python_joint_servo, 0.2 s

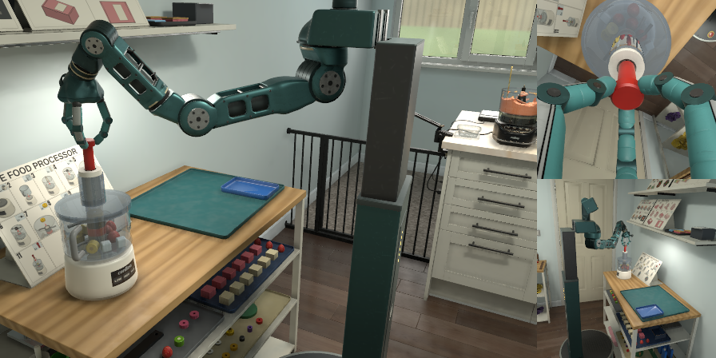R joints -44 72 67 -29 -107 -150, 532 368 388, 0 0 -100, -100 5 0, 27, tips 0 -21 151, 19 11 151, -20 11 151. Torso joints 682. Base. Camera -258 1192 699, 35 -87 -35, -93 -38 2
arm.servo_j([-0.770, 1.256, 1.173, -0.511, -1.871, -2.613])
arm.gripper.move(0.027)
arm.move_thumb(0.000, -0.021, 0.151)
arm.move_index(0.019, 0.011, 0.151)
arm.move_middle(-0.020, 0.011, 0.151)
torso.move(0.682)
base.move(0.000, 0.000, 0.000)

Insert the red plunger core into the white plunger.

arm.servo_j([-0.769, 1.205, 1.199, -0.507, -1.848, -2.600])
arm.gripper.move(0.012)
arm.move_thumb(0.000, 0.009, 0.132)
arm.move_index(-0.017, -0.008, 0.124)
arm.move_middle(0.018, -0.010, 0.122)
